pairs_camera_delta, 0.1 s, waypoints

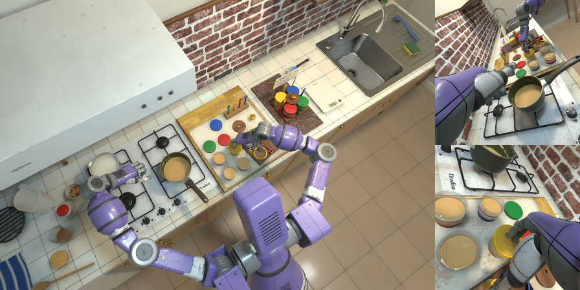R 141 14 1414, 15 43 89, -95 -17 25, 86, tips 15 -5 124, 23 97 125, 7 96 124, -10 40 66. L -351 153 1141, 8 35 93, -66 72 -21, 0, tips 65 -95 80, 23 -80 105, 5 -84 111, -13 -79 106. Base. Camera 1411, 1 -40 -92

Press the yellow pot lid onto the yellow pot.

R: position x=+2 y=+8 z=+20 rotation rx=-0.9 ry=+1.9 rz=-0.8 grip=+3 thumb thumb_x=+0 thumb_y=-1 thumb_z=+1 index index_x=+1 index_y=+2 index_z=+0 middle middle_x=-2 middle_y=+6 middle_z=+2 ring ring_x=+0 ring_y=+0 ring_z=+0 | L: position x=+0 y=-1 z=+1 rotation rx=-0.1 ry=+0.2 rz=-0.2 thumb thumb_x=+0 thumb_y=+0 thumb_z=+0 index index_x=+0 index_y=-1 index_z=+0 middle middle_x=+0 middle_y=-1 middle_z=+0 ring ring_x=+0 ring_y=+0 ring_z=+0 | base forward=+0 left=+0 turn_left=+0.0
